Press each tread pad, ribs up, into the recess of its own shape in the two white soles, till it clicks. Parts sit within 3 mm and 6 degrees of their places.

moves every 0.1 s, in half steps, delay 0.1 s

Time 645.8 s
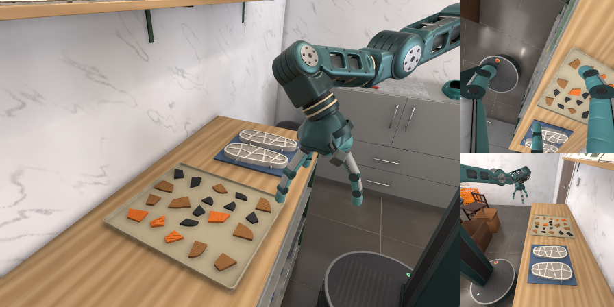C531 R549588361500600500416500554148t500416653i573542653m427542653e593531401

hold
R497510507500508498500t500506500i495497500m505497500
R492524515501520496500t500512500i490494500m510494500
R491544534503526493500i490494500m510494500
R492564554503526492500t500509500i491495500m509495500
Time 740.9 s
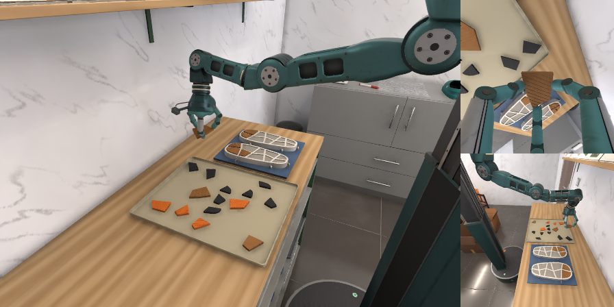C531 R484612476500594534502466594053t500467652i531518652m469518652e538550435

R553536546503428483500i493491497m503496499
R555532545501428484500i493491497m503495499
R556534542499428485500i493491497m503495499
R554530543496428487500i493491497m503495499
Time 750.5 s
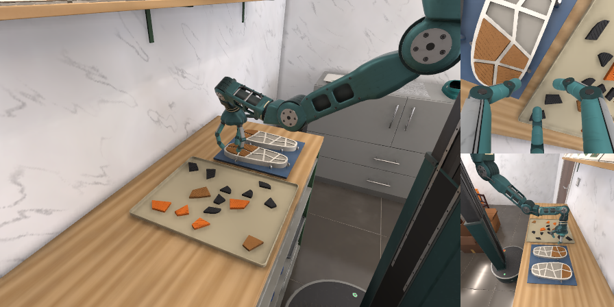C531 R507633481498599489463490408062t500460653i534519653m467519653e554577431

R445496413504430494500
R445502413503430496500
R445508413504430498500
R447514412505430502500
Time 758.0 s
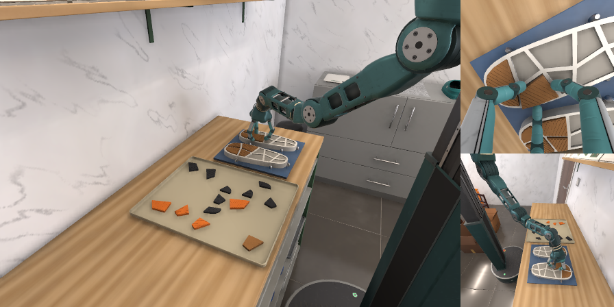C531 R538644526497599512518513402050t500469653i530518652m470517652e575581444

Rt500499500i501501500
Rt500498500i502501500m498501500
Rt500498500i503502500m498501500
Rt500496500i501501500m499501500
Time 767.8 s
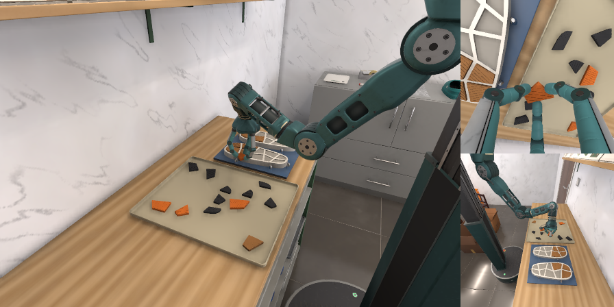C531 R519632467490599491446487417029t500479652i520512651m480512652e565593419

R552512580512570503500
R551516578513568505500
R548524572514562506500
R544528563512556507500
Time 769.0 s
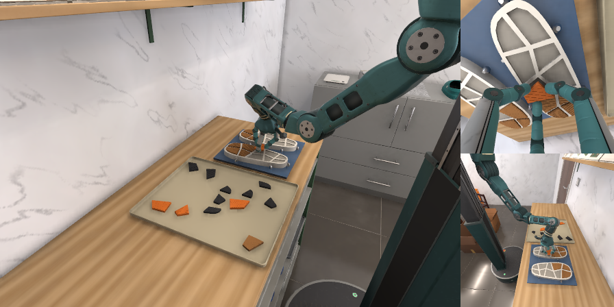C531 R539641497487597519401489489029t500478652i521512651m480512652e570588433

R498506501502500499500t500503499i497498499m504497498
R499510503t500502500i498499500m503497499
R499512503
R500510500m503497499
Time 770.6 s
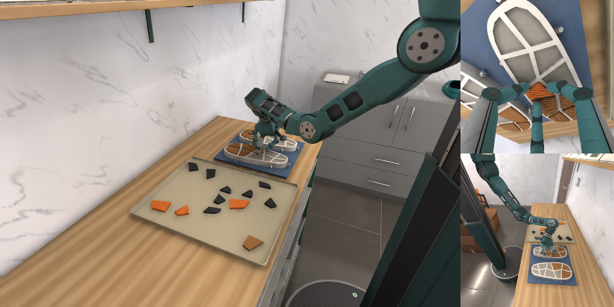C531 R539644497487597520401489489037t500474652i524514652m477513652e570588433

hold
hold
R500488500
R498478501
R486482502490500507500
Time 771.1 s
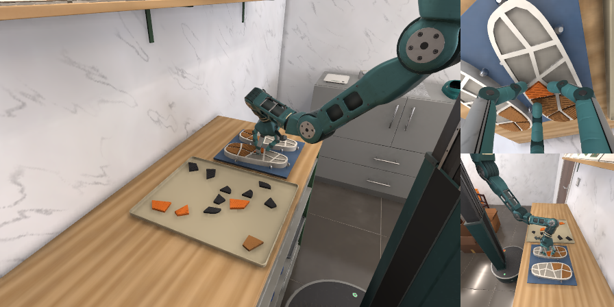C531 R539643497487597520401489489040t500472653i524514652m476514652e570588433

R473492504480498514500
R469496506477496518500
R471498505479496517500
R483504502487498511500
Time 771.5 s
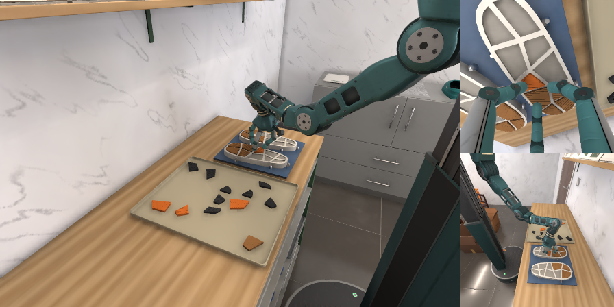C531 R534641498479597508403480489040t500472653i524514652m476514652e568583438

R496510500
R502522499
R503530501
R503536501
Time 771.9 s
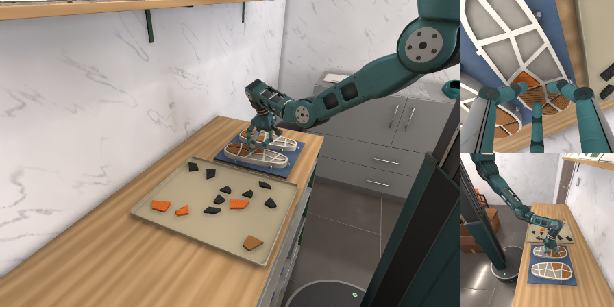C531 R532642498474597503404475490038t500474651i524514652m476514652e568580441

R498538501498500501500t500494503
R494536501t500491504
Rt500487506
Rt500485508
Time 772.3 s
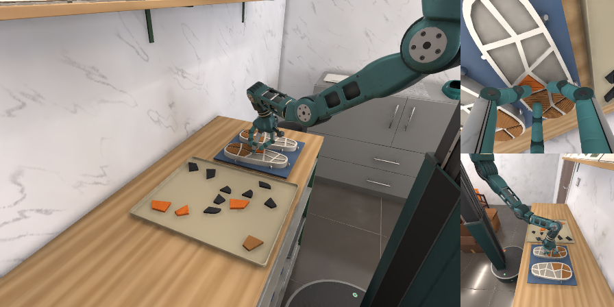C531 R534644498475597503404476490034t500481647i524514652m476514652e568579442

Rt500483508
R490526498t500481509
R496502500t500479509
R501478502t500478508
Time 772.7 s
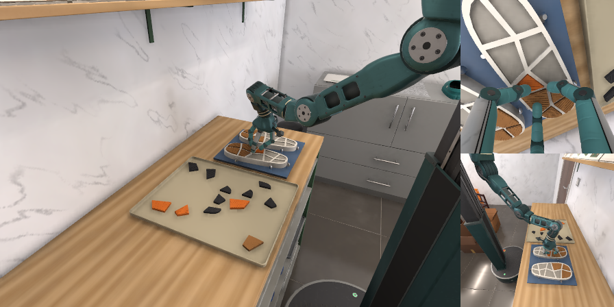C531 R533643498475597503404475490036t500478650i524514652m476514652e568579442

R507480501t500480506
hold
Rt500502499
Rt500512496
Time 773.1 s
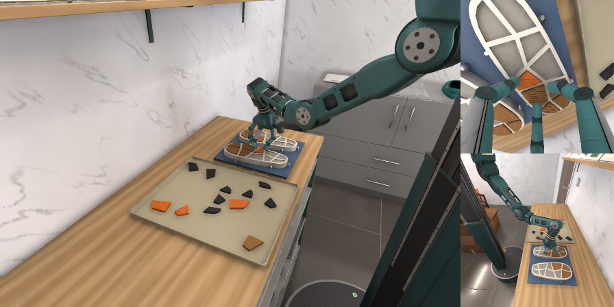C531 R534640498474597502404475490050t500457657i524514652m476514652e569581441

R498498501t500514496
R498492501e500492500
R498474501e500476500
R502458499e500464500
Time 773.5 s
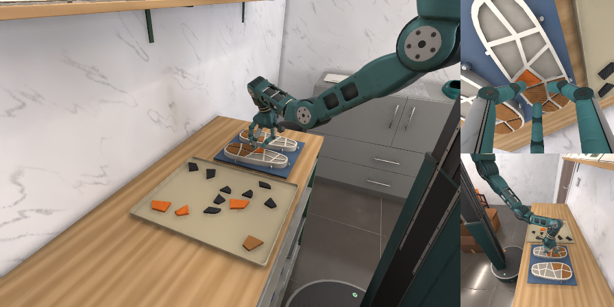C531 R534638498474597502404475490041t500470653i524514652m476514652e569581441

R502450499e500458500
R502450499e500458500
R500458500e500460500
R498472501e500460500
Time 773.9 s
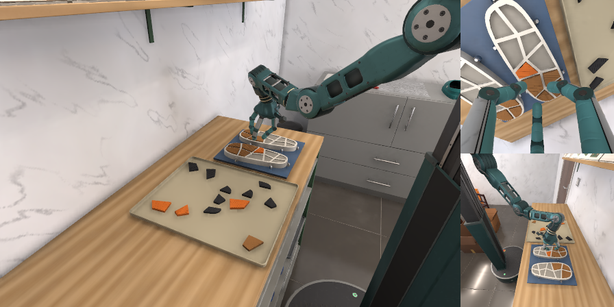C531 R534627498474597502404475490040t500471653i524514652m476514652e569572441

Re500474500
hold
hold
hold
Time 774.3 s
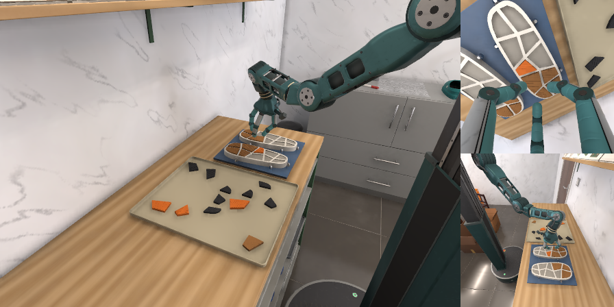C531 R534625498474597502404475490040t500471653i524514652m476514652e569566441

hold
R493502481500490496500t500497499i503502500m497502500
R485504459501480488500t500492499i507504500m493504500
R474508433500468482500m493504500
R466510414501460479500t500495500
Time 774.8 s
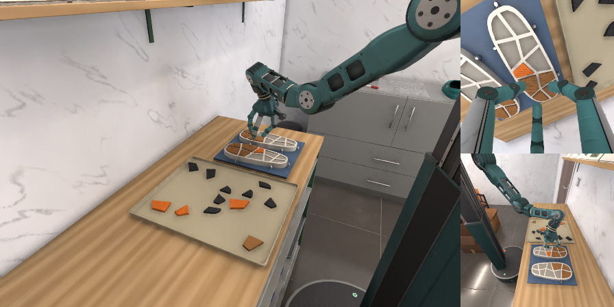C531 R532626494478598501404478483046t500468652i527515652m473515652e568568438

R461514401501454479500
R461514397502452481500
R462514394503452483500
R464514393503454488500
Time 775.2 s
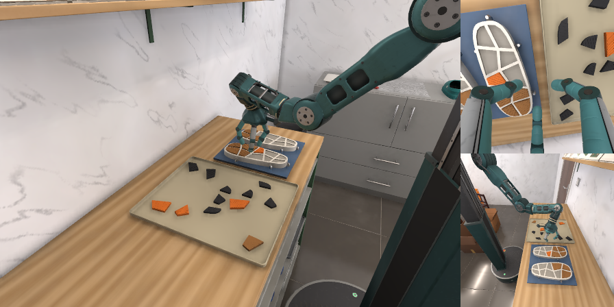C531 R525629474493600497413493452056t500463652i531518652m469518652e564575424

R466516392503456492500
R466518392502462495500
R468522391501470497500
R472530391500476500500
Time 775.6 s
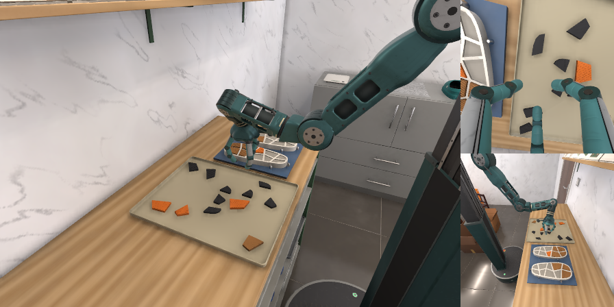C531 R517632451502600500433501426056t500463652i531518652m468518652e564581409

R479538401499484503500
R484542412499492503500
R489538432499496503500
R493528452
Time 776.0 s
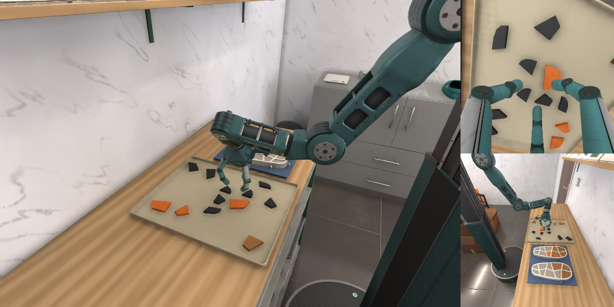C531 R513640429501600500443501418056t500463652i531518652m468518652e566584398

R498518472
R499508489
R501502497
R500500500
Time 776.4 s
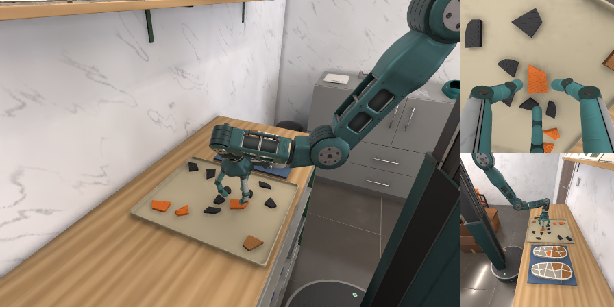C531 R512644422500600500443500418056t500463652i531518652m468518652e566585396

hold
hold
R500516500
R502532499
R502536499501500502500
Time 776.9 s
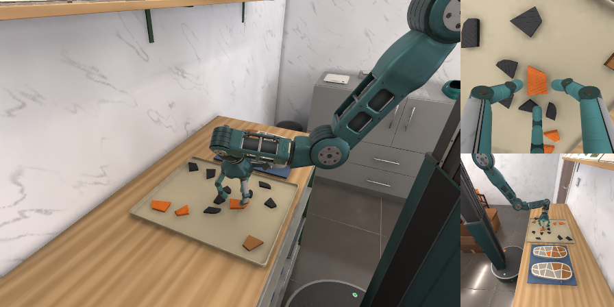C531 R512646422500600500443500418056t500463652i531518652m468518652e566585396

R500530500
R500522500
R500516500
R500510500
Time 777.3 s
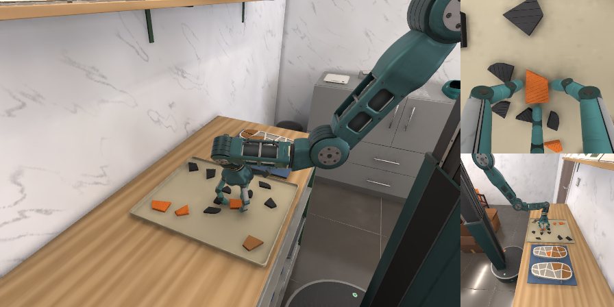C531 R512652422500600500443500418056t500463652i531518652m468518652e566585396

hold
Ri500500501
Rt500502500i499499501m502499500
Rt500504500i497498500m504498500
Rt500504500
Rt500504500i497498500m504498500
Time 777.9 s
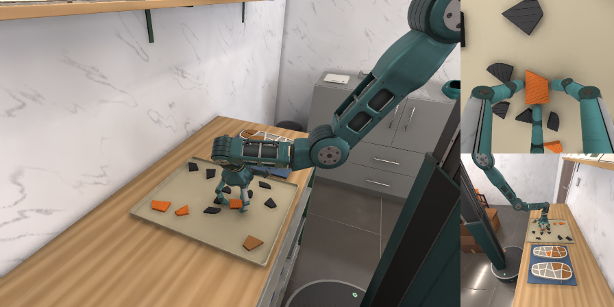C531 R512653421499600500443500418054t500465652i531518652m470518652e566585396

Rt500504500m504498500
Rt500504500i497498500
Rt500504500m503498500
Rt500504501i497498501m503498501
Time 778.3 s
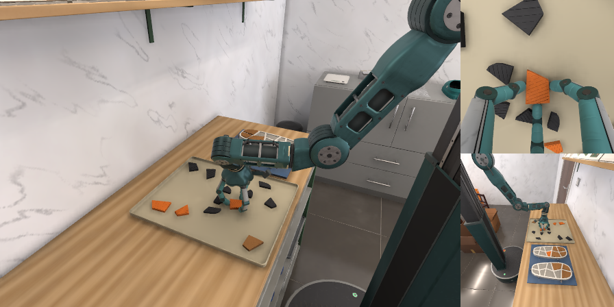C531 R512653422499600500443500418046t500469652i528516652m474515652e566585396

Rt500504500m503498500
Rt500501500i499499500m502499500
Rt500505498i494497498m506497497
Rt500507497i491495497m509495496
Ri491495497
Rt500508497i490494497m509495497
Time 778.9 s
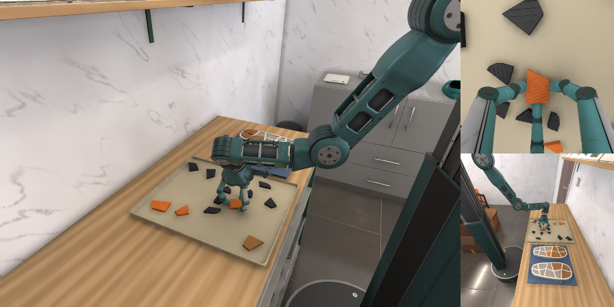C531 R512653422500600500443500418042t500471652i527516652m476514652e566585396

hold
hold
R500486500
R499470503499502503500
R499470512500512509500
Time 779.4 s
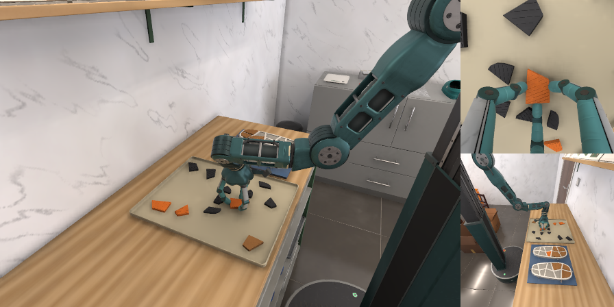C531 R512650422499600500443500418041t500472652i527515652m476514652e566585396

R501476521501524515500
R503474534500538527500
R504470545499550536500
R505466551498558543500
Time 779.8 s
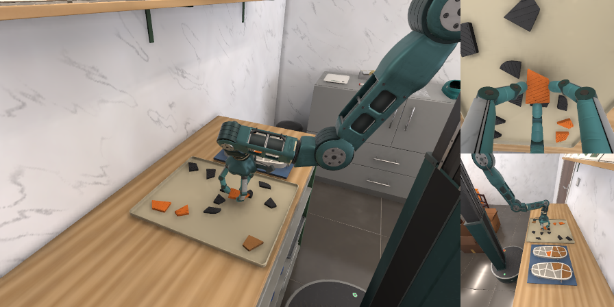C531 R511645427484599502427489432041t500472652i527515652m476514652e571587397

R506466555498564546500
R508466554497566544500
R507468552496568542500
R506472550494568538500
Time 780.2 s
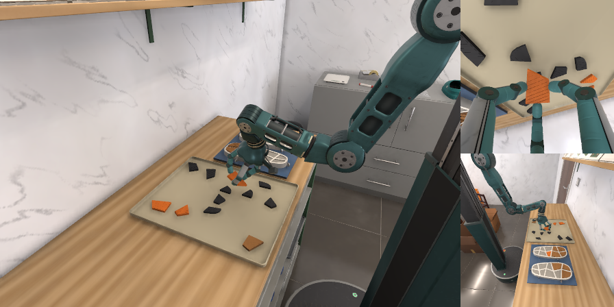C531 R512637439456588515412461473041t500472652i527515652m476514652e580590399

R506476550491570536500
R509480551489572532500
R511484550484572527500
R510490548483572524500
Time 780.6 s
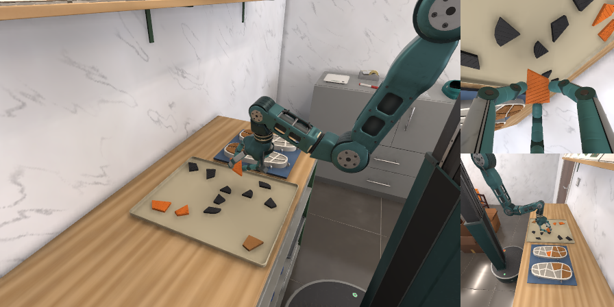C531 R513632451448578535424439522041t500472652i527515652m476514652e585591401

R511492550481574520500
R514496549476576516500
R516500548475574512500
R517502549473574509500
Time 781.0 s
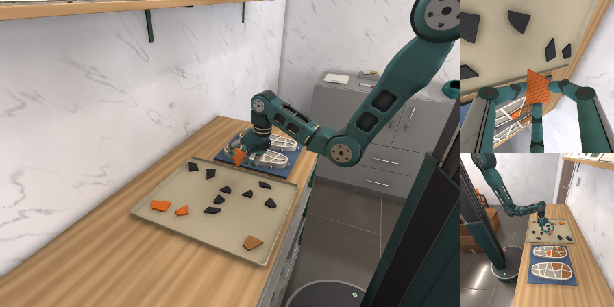C531 R517630462461578549458438566041t500472652i527515652m476514652e583590405

R518502551469574506500
R521504552467572500500
R524506550466570494500
R527510547465566492500
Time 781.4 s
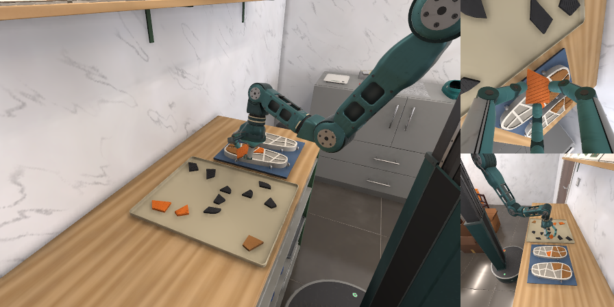C531 R521631473486589544503456590041t500472652i527515652m476514652e577585416

R528512544466562490500
R529516542468558489500
R526518536473554491500
R525520530479548493500
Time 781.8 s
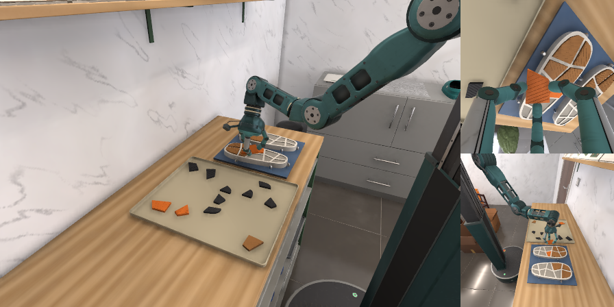C531 R528635482509597522543476587041t500472652i527515652m476514652e571576431

R524520526481542493500
R518518520487532495500
R513512514492522497500
R508508507497512499500
